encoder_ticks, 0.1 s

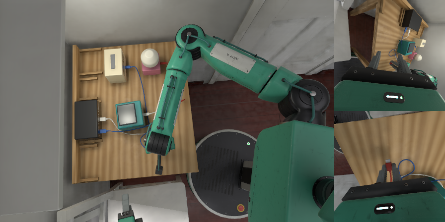R joints 80 27 -94 113 79 -86 -24, 473 -45 56, 0 0 -100, 93 36 -1, 16. L joints 58 59 -53 124 81 -63 79, 542 175 193, 35 -57 -74, 23 -72 66, 50. Torso joints 560. Base. Camera 436 -3 977, 5 -21 -98, -98 -20 0
2959,2353,983,3333,2943,1067,1771,16,2706,2723,1442,3458,2973,1327,2952,50,560,0,0,2048

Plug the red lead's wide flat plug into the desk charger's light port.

2983,2416,1016,3362,2982,1039,1836,9,2706,2723,1441,3458,2972,1327,2953,50,560,0,0,2048
